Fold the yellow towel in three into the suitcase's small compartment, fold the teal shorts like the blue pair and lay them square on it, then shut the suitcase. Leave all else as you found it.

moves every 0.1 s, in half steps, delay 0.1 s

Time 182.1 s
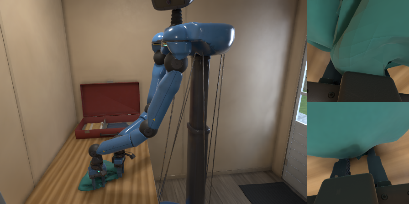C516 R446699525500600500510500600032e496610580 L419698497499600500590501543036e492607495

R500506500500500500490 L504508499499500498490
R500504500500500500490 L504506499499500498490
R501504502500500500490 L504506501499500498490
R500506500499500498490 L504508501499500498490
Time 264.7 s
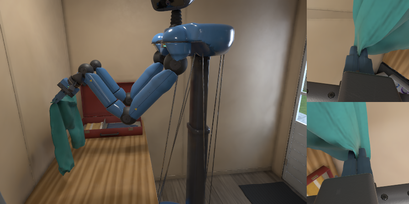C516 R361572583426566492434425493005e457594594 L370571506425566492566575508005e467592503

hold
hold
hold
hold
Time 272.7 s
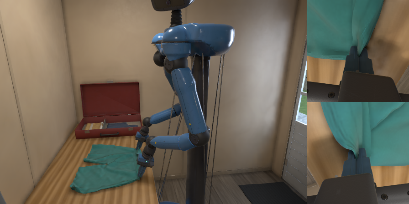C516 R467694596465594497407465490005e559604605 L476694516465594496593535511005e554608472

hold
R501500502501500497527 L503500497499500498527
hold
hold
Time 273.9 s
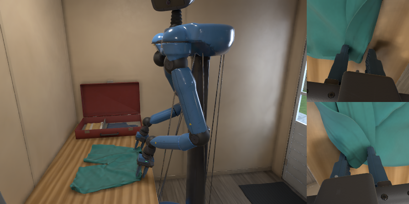C516 R468695597466594497406466489032e559604605 L477695516467594495594533511032e554609472

R518504503501500489500 L518504505503500489500
R524504503501500485500 L526504502503500484500
R528504501501500483500 L528502503503500484500
R530502503501500483500 L528502503501502483500
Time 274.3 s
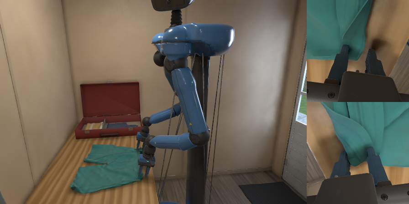C516 R473695597476597498403476489032e559604604 L482695517477597497597524511032e554608472

R531502505503500482500 L529500505501502483500
R531500505503500482500 L531498505503500482500
R530498503501500483500 L530500503503500482500
R530496503501500483500 L530498503501500483500
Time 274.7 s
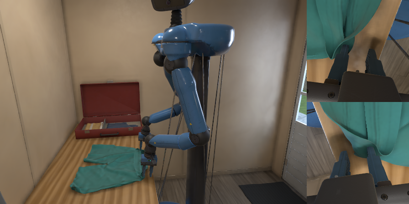C516 R480695598489599499401489489032e559604604 L489695517490599498599510511032e554609473

R528490503501500485500 L528490503501500485500
R524482503502500487500 L524482503502500487500
R518478503501500491500 L518478503501500491500
R511480503502500493500 L513478502500500494500
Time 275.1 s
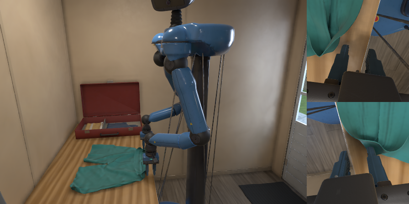C516 R485692599499600500401499489032e560603604 L494692518499600499599501511032e555608473

R506488500 L506486500
hold
hold
hold
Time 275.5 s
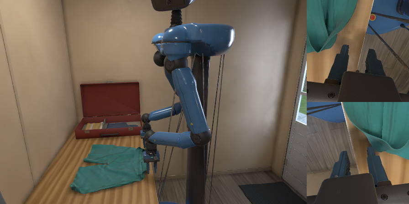C516 R486691599501600501401501489032e560603605 L495690518501600499599499511032e555608472

hold
hold
L498500501
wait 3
R491490499500500500540 L492492496500500500540
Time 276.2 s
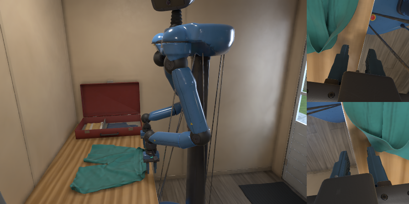C516 R486691599501600501401501489032e560603605 L495690518501600499599499511032e555608472

R481480500498500501540 L483482493502500499540
R470468499498500501540 L472470490502498499540
R461460498500500500540 L463460485500498500540
R452450501500500500540 L455452479501500502540
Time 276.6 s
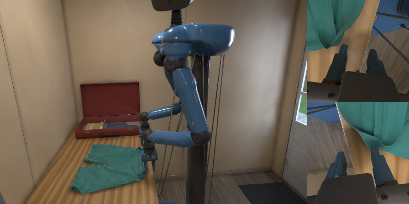C516 R481685598500600500401500489058e557605604 L490685516501600500599499511050e556609477

R445444505498500501529 L448446477501500502537
R442444509499500503500 L445446474499500503500
R440444511499500504500 L444446470497500505500
R439444514500500506500 L445446467498500507500
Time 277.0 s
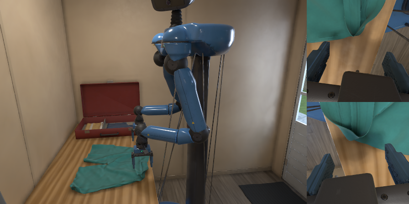C516 R468673600499600499401499489094e548609601 L478673511499600500599501511094e554611485

R440446517501500508500 L445446467499500509500
R442448521501500508500 L446448465499500509500
R439446524498500507500 L446448463498500507500
R438448529498500507500 L445448461498500507500
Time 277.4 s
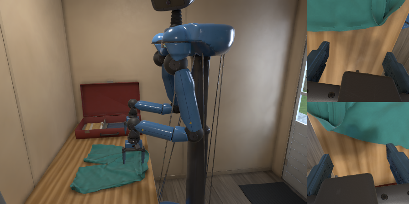C516 R455661604493600499401493489094e536613599 L466661503493600500599507511094e547613491

R439450531501500508500 L446450459498500507500
R438450535501500508500 L447450454498500507500
R439450539500500506500 L447450454499500509500
R440452541500500506500 L449452454499500509500
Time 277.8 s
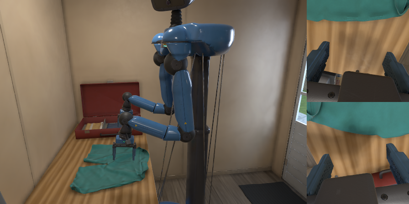C516 R441649612487599498401487489094e522615600 L454650493488599499599512511094e537615494

R440456543500500506500 L451454453498500507500
R446462541500500506500 L456458456498500507500
R455466536500500506500 L462466462
R469476527499500504500 L474476471499498504500
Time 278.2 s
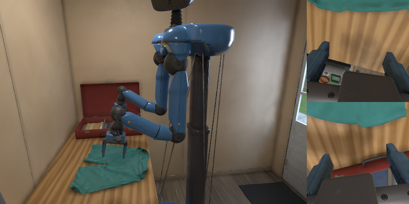C516 R428640621482598498402482489094e508615603 L444640483482598499598518511094e525615493

R479484520 L483484480
R489490512501500502500 L492490490499500503500
hold
hold
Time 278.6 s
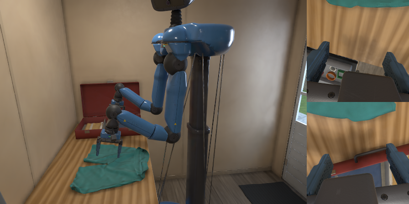C516 R424637624481598497403480489094e504615604 L440637479480598498597520511094e522615493

hold
R510508492500500500481 L507508508499500498481
R520518485499500498500 L514516518
R532528477501500497500 L526526529501500497500
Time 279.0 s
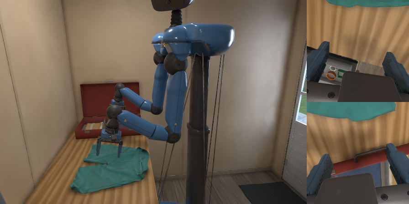C516 R426638623481598497402481489094e507615603 L441638481481598498598519511094e525615493

R544536469501500496500 L535534537501500496500
R553542464501500496500 L543540543501500496500
R555548461501500496500 L547544546501500496500
R555550461500500494500 L544548544500500494500
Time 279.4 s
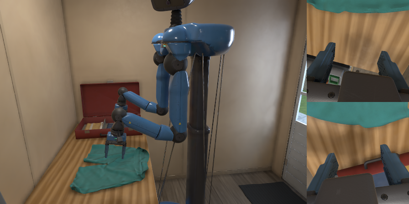C516 R436647616484599498402484489075e521615600 L450647489484599498598516511075e536615494

R555550463500500494500 L544550544502502493500
R555552463501500496500 L544550544503502495500
R555552463501500496500 L545550542501500496500
R556552465500500494500 L547550541500500494500
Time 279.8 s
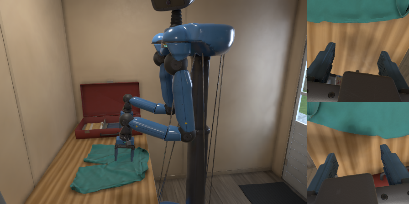C516 R448659608488599499401488489075e535613599 L459658499488599498599512511075e546613491

R556554465 L545550540502500493500
R554554465499500496500 L544552538
R552554466501500496500 L544552538501500497500
R549550469501500496500 L541548535501500496500
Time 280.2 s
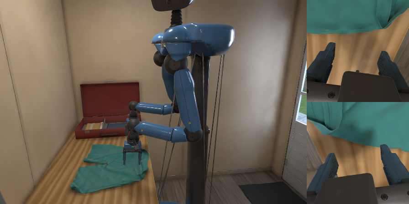C516 R460671600492600499401492489075e546610602 L470670508492600499599508511075e551612486

R544544473499500496500 L535544531501500496500
R534534481 L526534523501500497500
R523524486499500498500 L520522515501500497500
R512512492 L511512507
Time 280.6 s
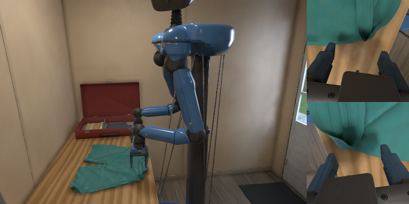C516 R469680595494600499401494489075e551608606 L477678514495600499599505511075e552611482

hold
hold
hold
hold
R501510502 L502510499502500499491
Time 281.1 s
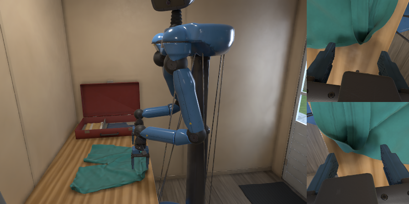C516 R470681594495600499401495489075e551608606 L477679515495600499599505511075e552611482

R503522503501500497500 L502522499501500497500
R508532504501500496500 L502530499
R508536506501500496500 L503536501501500497500
R508538506501500496500 L504538501501500496500
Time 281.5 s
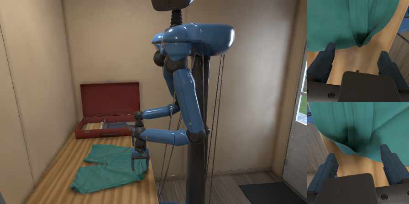C516 R471686595497600500401497489075e550608606 L478685515497600500599503511066e551611483

R508538504501500496500 L504536499501500496500
R506532504 L504532499501500497500
R506524504499500498500 L504526499
R504514501
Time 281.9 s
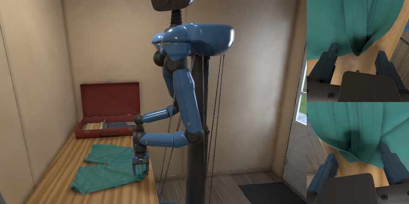C516 R472694596499600500401499489075e548609605 L479693515500600500599500511066e550612484

R502504499 L500502500499500498500
L500500500
hold
hold
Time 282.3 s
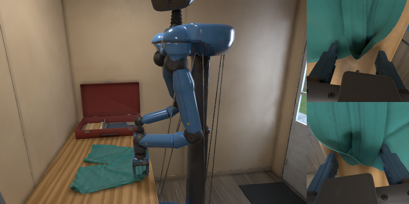C516 R473695596500600500401500489075e548609605 L479694514500600500599500511066e549612484

hold
R500500500502500499460 L500498500500500500460
R500500500502500499460 L500500500500500500460
R500500500500500500460 L500500500500500500460
hold
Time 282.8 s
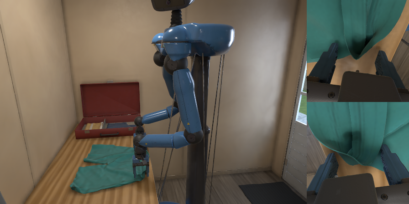C516 R473695596500600500401500489061e547609605 L479694514500600500599500511059e549612484

R500498500500502500490 L500500500500500500460
R500498500500500500490 L500500500500500500460
R500500500500500500490 L500498500500500500470
R500500500500500500490
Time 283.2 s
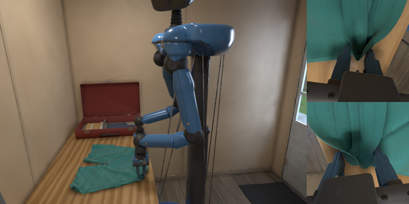C516 R473695596500600500401500489051e547609605 L479694514500600500599500511026e549612484

R500500500500500500490
R500500500500500500490
R500500500500500500490
R500500500500500500490
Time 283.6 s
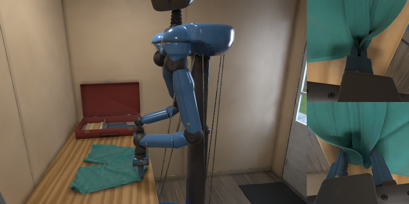C516 R473695596500600500401500489041e547609605 L479694514500600500599500511003e549612484

R500500500500500500490
R500500500500500500490
R500500500500500500490
R500500500500500500490
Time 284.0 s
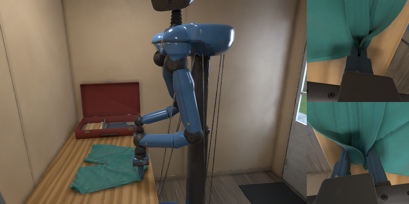C516 R473695596500600500401500489031e547609605 L479694514500600500599500511003e549612484

R500498500500500500490
R502498499500500500490
R502500499500500500490
R500500500500500500490
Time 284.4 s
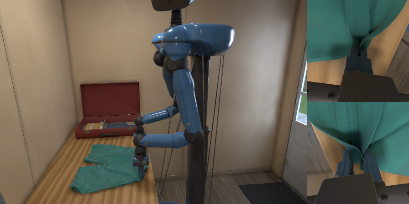C516 R473695596500600500401500489021e548609605 L479694514500600500599500511003e549612484

R500500500500500500490
R500500500500500500494
R500500500500500500494
R500500500500500500494
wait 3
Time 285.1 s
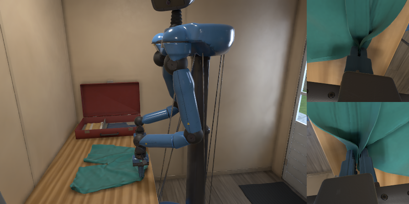C516 R473695596500600500401500489009e548609605 L479694514500600500599500511003e549612484

hold
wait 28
R501502502
hold
hold
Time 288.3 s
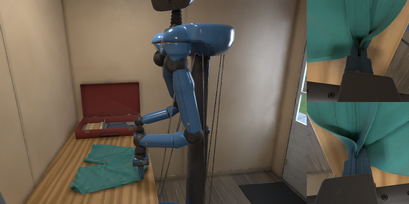C516 R473695596500600500401500489004e548609605 L479694514500600500599500511003e549612484

hold
R496490501 L498490501501500502500
R494476502499500503500 L494476500499500504500
R492460502498500507500 L491462497500500506500
R488448502499500509500 L486450496499500509500
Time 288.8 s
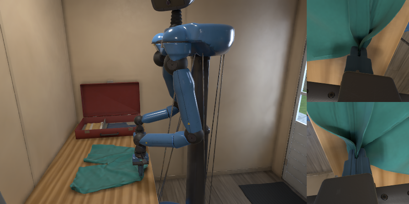C516 R472692596498600500401498489004e550608604 L478690514498600500599502511003e551611484

R482440502499500511500 L482444495499500511500
R478440503499500511500 L477442495499500511500
R475442502499500511500 L473442494497500511500
R473442501499500511500 L469444495497500511500
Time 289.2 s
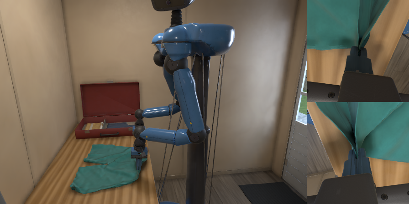C516 R468679597490600499401490489004e552607604 L474677513490600500599510511003e553611483

R469442502499500511500 L467446496498500513500
R465444501498500513500 L465446497498500513500
R462446500498500513500 L461448496498500513500
R460446500500500513500 L459450497500500513500
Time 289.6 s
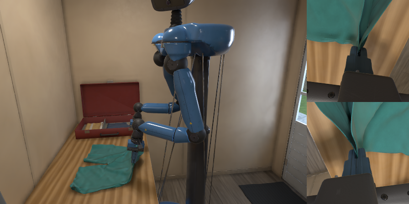C516 R461666597481598498402481489004e551608603 L466665512480598498597520511003e551611484

R458450499499500511500 L457452497499500511500
R458456499499500511500 L459458497497500511500
R466466499499500509500 L467468496499500509500
R477476499498500507500 L476478497500500506500
